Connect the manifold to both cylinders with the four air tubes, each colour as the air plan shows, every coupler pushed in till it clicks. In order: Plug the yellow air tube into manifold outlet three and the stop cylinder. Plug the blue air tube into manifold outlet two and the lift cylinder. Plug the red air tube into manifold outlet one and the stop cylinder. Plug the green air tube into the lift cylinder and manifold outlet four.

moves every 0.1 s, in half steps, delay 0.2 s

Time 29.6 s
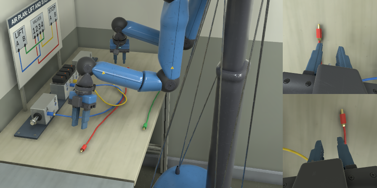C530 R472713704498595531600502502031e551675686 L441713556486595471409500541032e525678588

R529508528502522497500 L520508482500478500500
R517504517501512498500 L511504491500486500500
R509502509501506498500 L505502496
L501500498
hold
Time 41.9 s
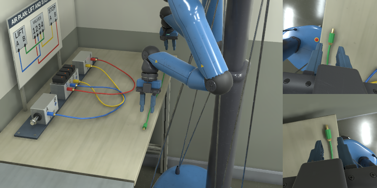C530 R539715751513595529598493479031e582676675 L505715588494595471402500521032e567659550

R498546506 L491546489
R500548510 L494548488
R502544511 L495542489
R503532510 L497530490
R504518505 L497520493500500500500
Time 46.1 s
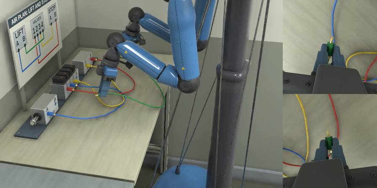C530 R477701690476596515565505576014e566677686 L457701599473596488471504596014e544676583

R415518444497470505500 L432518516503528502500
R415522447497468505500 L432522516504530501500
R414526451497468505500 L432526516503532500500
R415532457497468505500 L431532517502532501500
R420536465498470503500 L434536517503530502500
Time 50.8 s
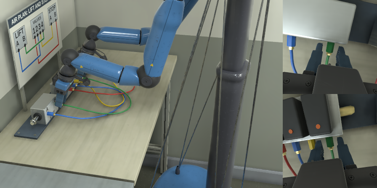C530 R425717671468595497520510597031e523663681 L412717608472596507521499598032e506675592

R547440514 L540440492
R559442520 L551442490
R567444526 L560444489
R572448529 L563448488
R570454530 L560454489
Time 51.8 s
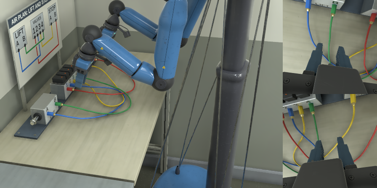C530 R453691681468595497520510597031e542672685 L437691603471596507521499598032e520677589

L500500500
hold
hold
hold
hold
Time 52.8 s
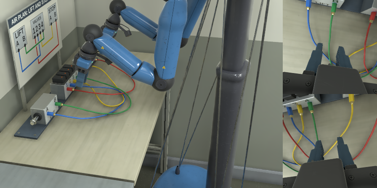C530 R453690681468595497520510597031e542673685 L437691603472596507521499598032e520677589

hold
hold
hold
hold
hold
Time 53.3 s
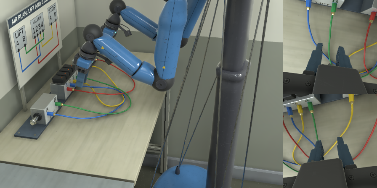C530 R453690681468595497520510597031e542673685 L437691603472596507521499598032e520677589

done
